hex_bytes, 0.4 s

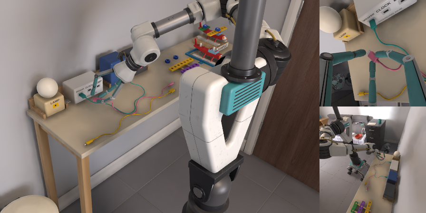R -184 744 1073, -62 78 5, 78 62 -5, 22, tips 0 -25 200, 12 6 201, -13 7 200. Base. Camera 831, 5 58 81, 100 -8 0

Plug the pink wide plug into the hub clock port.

9BF816843897A33A93F4F800800800800800800800800800800800800
